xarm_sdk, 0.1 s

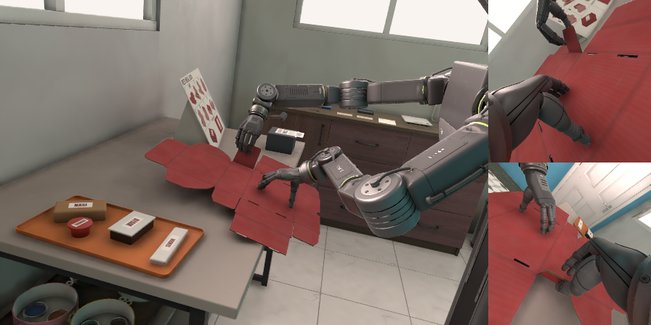R 647 -92 892, 12 12 -99, -1 99 12, 20, tips 12 10 104, 17 43 106, 3 42 105, -10 44 103, -24 45 92. L 522 26 817, 30 0 -95, -92 27 -29, 81, tips 13 11 103, 18 -89 104, 3 -90 105, -11 -90 102, -24 -88 86. Base. Camera 407 1018 1261, 21 -92 -34, -96 -26 12
right.set_servo_cartesian([647.3, -91.6, 891.9, 172.9, 7.0, 179.6])
right.set_gripper_position(208)
right.move_thumb(12.3, 10.2, 104.2)
right.move_index(17.4, 43.2, 105.6)
right.move_middle(3.2, 41.9, 105.0)
right.move_ring(-10.4, 43.6, 102.6)
right.move_little(-23.6, 44.7, 91.9)
left.set_servo_cartesian([521.9, 25.7, 817.1, -163.2, 4.5, -104.9])
left.set_gripper_position(850)
left.move_thumb(12.7, 11.1, 103.0)
left.move_index(17.5, -88.7, 104.0)
left.move_middle(3.5, -90.2, 105.1)
left.move_ring(-10.6, -90.1, 102.1)
left.move_little(-23.6, -87.9, 85.7)
base.move(0.0, 0.0, 0.0)

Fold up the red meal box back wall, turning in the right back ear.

right.set_servo_cartesian([645.6, -93.3, 890.7, 174.1, 8.1, 181.1])
right.set_gripper_position(0)
right.move_thumb(15.4, 41.7, 96.2)
right.move_index(16.4, 32.7, 99.0)
right.move_middle(4.2, 36.0, 101.5)
right.move_ring(-10.4, 39.4, 102.5)
right.move_little(-23.6, 41.4, 91.9)
left.set_servo_cartesian([523.9, 26.8, 811.4, -162.8, 4.6, -104.7])
left.set_gripper_position(769)
left.move_thumb(17.0, 4.7, 105.0)
left.move_index(17.8, -89.0, 104.3)
left.move_middle(3.2, -90.7, 105.3)
